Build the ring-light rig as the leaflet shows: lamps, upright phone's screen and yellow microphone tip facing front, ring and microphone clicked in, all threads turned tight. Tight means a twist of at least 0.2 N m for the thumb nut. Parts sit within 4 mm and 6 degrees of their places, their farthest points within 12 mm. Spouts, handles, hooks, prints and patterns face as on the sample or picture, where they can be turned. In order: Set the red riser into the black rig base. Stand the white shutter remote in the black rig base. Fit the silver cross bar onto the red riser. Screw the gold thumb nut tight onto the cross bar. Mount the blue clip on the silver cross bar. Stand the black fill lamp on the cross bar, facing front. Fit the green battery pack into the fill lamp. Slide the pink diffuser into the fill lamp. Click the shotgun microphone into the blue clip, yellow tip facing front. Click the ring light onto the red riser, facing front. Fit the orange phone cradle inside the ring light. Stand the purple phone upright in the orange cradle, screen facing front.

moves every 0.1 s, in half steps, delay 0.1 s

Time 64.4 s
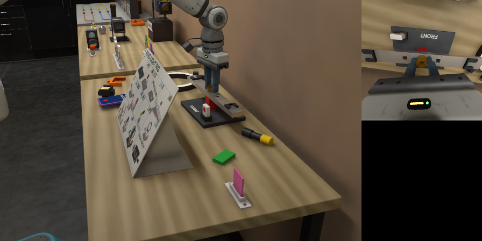C526 R526604520500600500468500595029e452500486

R500498498500618500500
R500498498500618500500
R500498498500618500500
R500498498500618500500
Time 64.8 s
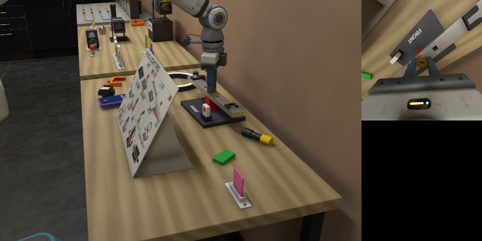C526 R526604520499600500549500587029e452501486

R500498498500618500500
R500498498500618500500
R500498498500618500500
R500498498500618500500
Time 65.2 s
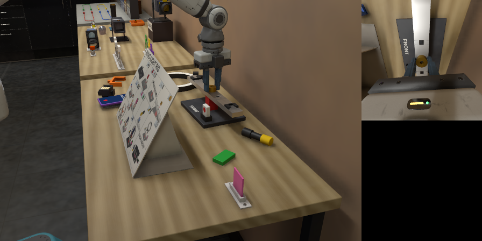C526 R526604520499600500598501522029e452501486

R500498498500618500500
R500498498500618500500
R500498498500618500500
R500498498500610500500
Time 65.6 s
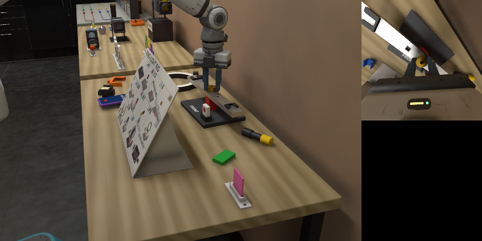C526 R526605520499600500582501442029e452501486

R500498498500572500500
R500498498500530500500
hold
hold
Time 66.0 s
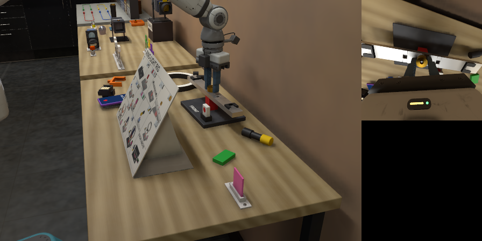C526 R526605520499600500559501419029e452501486

R500498498500498500510
R500498498500498500509
hold
hold
R500498500500492500500
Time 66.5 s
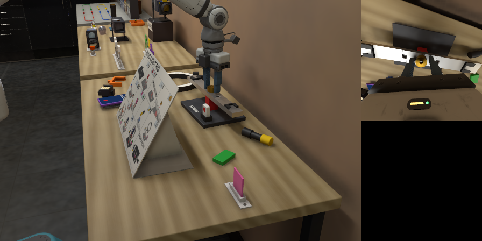C526 R526604520499600500559501419038e452501486

R500498500500454500500
R500500500500410500500
R500500500500386500500
R498500502500382500500
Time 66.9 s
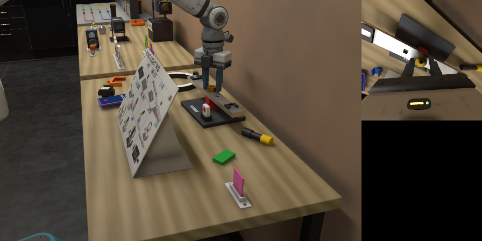C526 R526604520499600500592501460038e452501486

R498498500500382500500
R500498500500382500500
R500500500500384500500
R500500500500384500500
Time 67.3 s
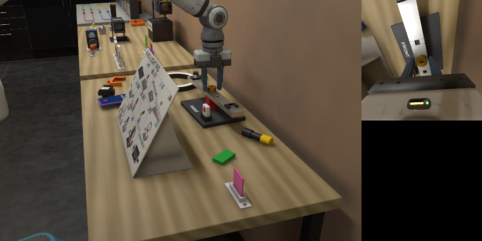C526 R526604520500600500591501541038e452501486

R498500500500382500500
R500498500500382500500
R500500500500382500500
R500500500500382500500
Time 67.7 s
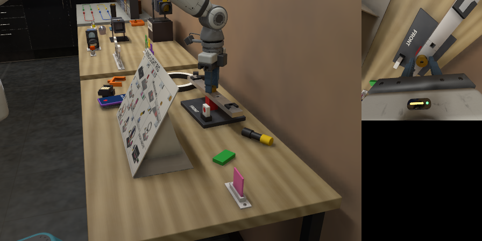C526 R526604520500600500531500595038e452501486

R498500500500382500500
R500498500500382500500
R500498500500382500500
R500500500500382500500
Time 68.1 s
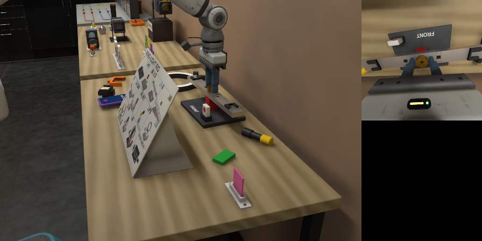C526 R526604520500600500450499587038e452500486

R500500500500382500500
R500500500500382500500
R500498498498382500500
R498500498498382500500
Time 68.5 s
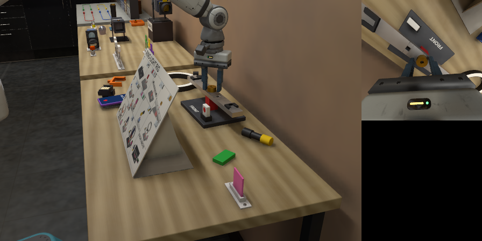C526 R526604520499600500402499521038e452501486

R498498500500382500500
R500500500500382500500
R500498500500384500500
R500500500500384500500
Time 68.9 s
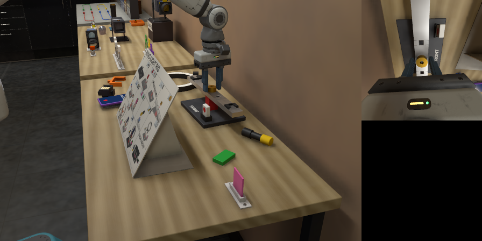C526 R526604520499600500419499441038e452501486

R500500500500382500500
R500500500500382500500
R500500500500382500500
R500498500500390500500
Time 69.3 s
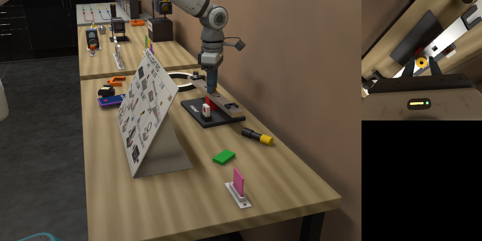C526 R526604520499600500489500401038e452501486

R500498500500428500500
hold
hold
R498500500500500500492
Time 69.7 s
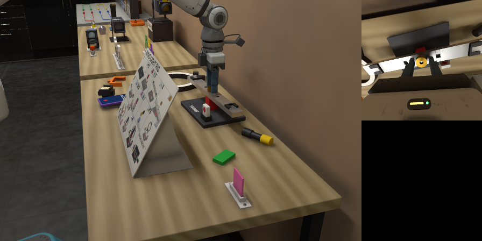C526 R526604520499600500521500402038e452501486

hold
hold
R500500500502500500492
hold
R500500498500500500492
